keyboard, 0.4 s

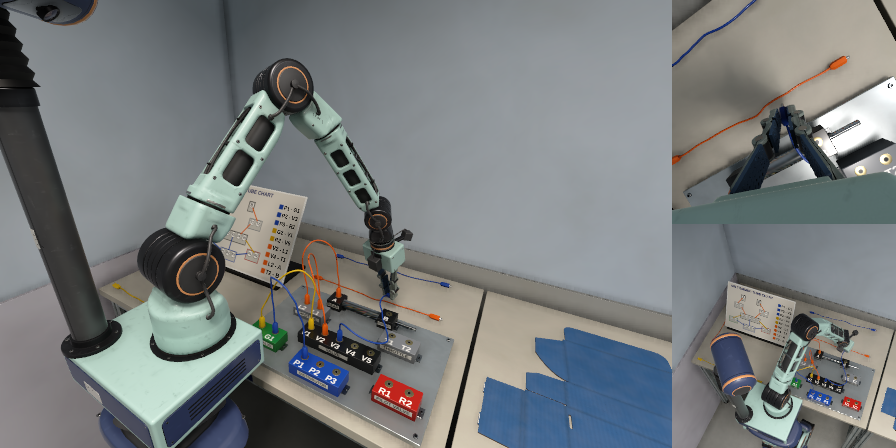R 170 545 790, 22 95 22, 70 1 -71, 13. Base. Camera 617, 1 39 92, 100 -2 0

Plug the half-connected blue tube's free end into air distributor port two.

> a1 r38 s88 k13 e3 j14 x7
